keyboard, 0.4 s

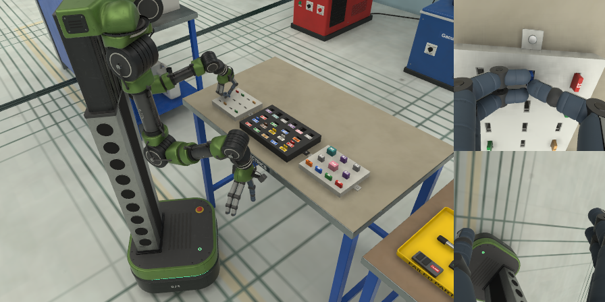R -16 1003 854, -12 89 -44, -52 -43 -73, 126, tips 0 -75 146, 12 74 147, -12 74 147. L -65 1049 1604, 6 100 4, 80 -7 60, 0, tips 0 7 129, 12 -7 130, -12 -7 130. Base. Camera 1080, -5 66 75, 100 7 0

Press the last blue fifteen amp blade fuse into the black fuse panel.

L> d18 r37 s33
